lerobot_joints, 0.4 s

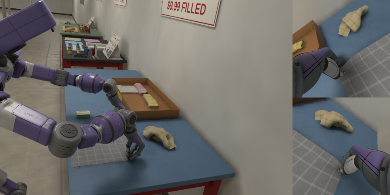R joints 95 28 -70 69 58 -71 38, 631 -135 23, -28 6 -96, 96 4 -28, 0, tips 14 41 125, 21 51 126, 4 50 125, -12 47 121. L joints 92 33 -63 69 58 -71 31, 631 189 24, -28 -6 -96, -96 3 28, 0, tips 16 -40 124, 22 -54 126, 4 -55 124, -13 -50 121. Torso joints 396. Base. Camera 328 -1007 694, 34 86 -37, 94 -32 12
{"right_j1.pos": 94.8, "right_j2.pos": 28.4, "right_j3.pos": -69.6, "right_j4.pos": 69.0, "right_j5.pos": 58.0, "right_j6.pos": -71.0, "right_j7.pos": 38.2, "right_grip.pos": 0, "right_thumb_x.pos": 13.6, "right_thumb_y.pos": 41.1, "right_thumb_z.pos": 124.7, "right_index_x.pos": 21.1, "right_index_y.pos": 50.8, "right_index_z.pos": 125.8, "right_middle_x.pos": 4.1, "right_middle_y.pos": 50.0, "right_middle_z.pos": 125.2, "right_ring_x.pos": -12.3, "right_ring_y.pos": 46.8, "right_ring_z.pos": 121.5, "left_j1.pos": 91.7, "left_j2.pos": 33.3, "left_j3.pos": -63.2, "left_j4.pos": 69.0, "left_j5.pos": 58.0, "left_j6.pos": -71.4, "left_j7.pos": 31.1, "left_grip.pos": 0, "left_thumb_x.pos": 16.1, "left_thumb_y.pos": -40.0, "left_thumb_z.pos": 123.6, "left_index_x.pos": 21.7, "left_index_y.pos": -54.2, "left_index_z.pos": 125.6, "left_middle_x.pos": 4.4, "left_middle_y.pos": -55.1, "left_middle_z.pos": 124.3, "left_ring_x.pos": -12.6, "left_ring_y.pos": -50.2, "left_ring_z.pos": 121.4, "t1.pos": 395.9, "forward.pos": 0.0, "left.pos": 0.0, "turn_left.pos": 0.0}

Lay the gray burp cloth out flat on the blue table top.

{"right_j1.pos": 94.7, "right_j2.pos": 28.3, "right_j3.pos": -69.6, "right_j4.pos": 68.8, "right_j5.pos": 57.5, "right_j6.pos": -70.3, "right_j7.pos": 38.2, "right_grip.pos": 0, "right_thumb_x.pos": 16.7, "right_thumb_y.pos": 58.1, "right_thumb_z.pos": 118.7, "right_index_x.pos": 20.1, "right_index_y.pos": 38.8, "right_index_z.pos": 121.7, "right_middle_x.pos": 4.5, "right_middle_y.pos": 45.4, "right_middle_z.pos": 122.9, "right_ring_x.pos": -12.3, "right_ring_y.pos": 47.8, "right_ring_z.pos": 121.5, "left_j1.pos": 91.5, "left_j2.pos": 33.4, "left_j3.pos": -63.2, "left_j4.pos": 69.1, "left_j5.pos": 57.7, "left_j6.pos": -70.9, "left_j7.pos": 31.1, "left_grip.pos": 0, "left_thumb_x.pos": 17.1, "left_thumb_y.pos": -53.0, "left_thumb_z.pos": 118.6, "left_index_x.pos": 20.6, "left_index_y.pos": -44.6, "left_index_z.pos": 121.9, "left_middle_x.pos": 4.2, "left_middle_y.pos": -51.8, "left_middle_z.pos": 123.0, "left_ring_x.pos": -12.6, "left_ring_y.pos": -50.5, "left_ring_z.pos": 121.4, "t1.pos": 395.9, "forward.pos": 0.0, "left.pos": 0.2, "turn_left.pos": 0.0}
